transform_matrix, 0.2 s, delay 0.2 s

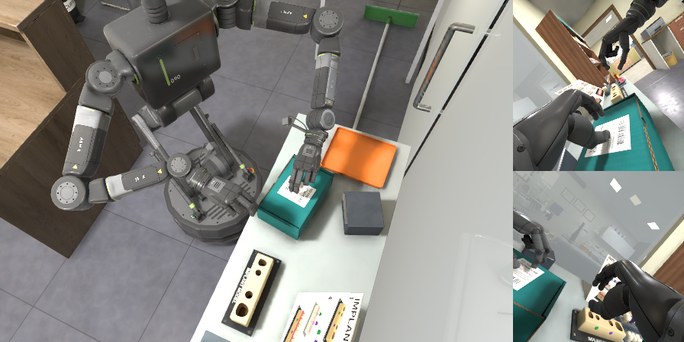R 523 -141 177, 59 17 -79, 76 22 61, 26, tips 15 27 125, 24 67 125, 7 67 126, -10 40 66, -21 39 59. L 542 36 112, 27 -52 -81, -38 72 -58, 27, tips 17 -23 126, 24 -65 125, 7 -65 125, -10 -41 66, -22 -40 59. Base. Camera 900 -375 1135, -41 30 -86, 67 74 -5
right matrix: -0.279 0.758 0.589 0.523 0.960 0.224 0.168 -0.141 -0.005 0.613 -0.790 0.177; gripper: 0.026; thumb: 0.015 0.027 0.125; index: 0.024 0.067 0.125; middle: 0.007 0.067 0.126; ring: -0.010 0.040 0.066; little: -0.021 0.039 0.059
left matrix: -0.883 -0.381 0.273 0.542 -0.469 0.717 -0.516 0.036 0.001 -0.584 -0.812 0.112; gripper: 0.027; thumb: 0.017 -0.023 0.126; index: 0.024 -0.065 0.125; middle: 0.007 -0.065 0.125; ring: -0.010 -0.041 0.066; little: -0.022 -0.040 0.059
base: 0.000 0.000 0.000

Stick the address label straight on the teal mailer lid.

right matrix: -0.279 0.757 0.590 0.523 0.960 0.223 0.167 -0.140 -0.005 0.614 -0.790 0.178; gripper: 0.025; thumb: 0.015 0.027 0.124; middle: 0.007 0.068 0.125; little: -0.022 0.039 0.059
left matrix: -0.883 -0.380 0.275 0.523 -0.469 0.715 -0.518 0.032 0.000 -0.586 -0.810 0.096; gripper: 0.022; thumb: 0.015 -0.028 0.125; little: -0.021 -0.040 0.059
base: 0.000 0.000 0.001
